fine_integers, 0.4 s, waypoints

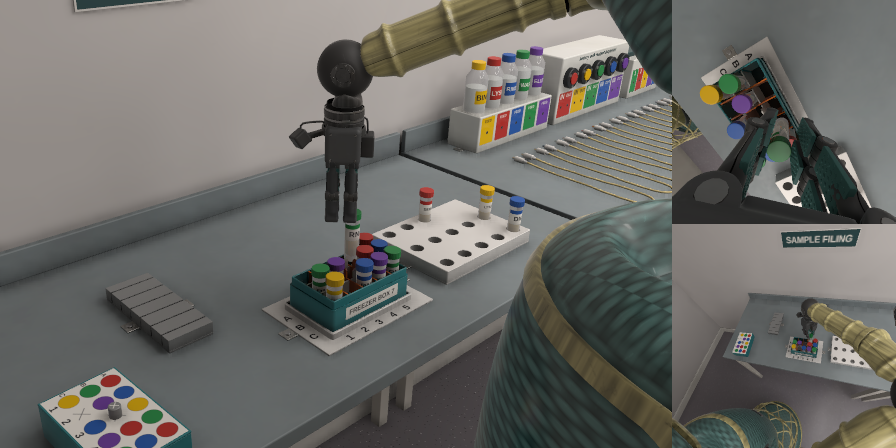R 721 -71 163, 0 0 -100, 85 -53 -1, 27. Base. Camera -213 491 669, 77 -46 -44, -50 -87 3
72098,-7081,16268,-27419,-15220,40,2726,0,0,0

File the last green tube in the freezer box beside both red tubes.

72200,-7050,11443,-27417,-15210,21,2150,4,1,1
